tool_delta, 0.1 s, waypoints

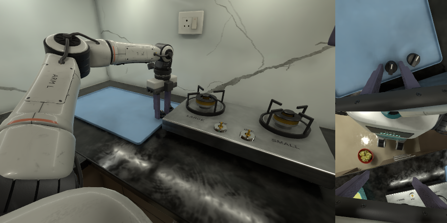R 173 0 69, 0 100 0, -59 0 81, 128. L -25 334 590, -3 100 3, 69 0 72, 47. Base. Head 54 29. Camera 353, 0 48 88, 100 0 0

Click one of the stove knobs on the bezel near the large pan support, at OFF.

R500500500 L500500500500499501453 B500500500 E499500
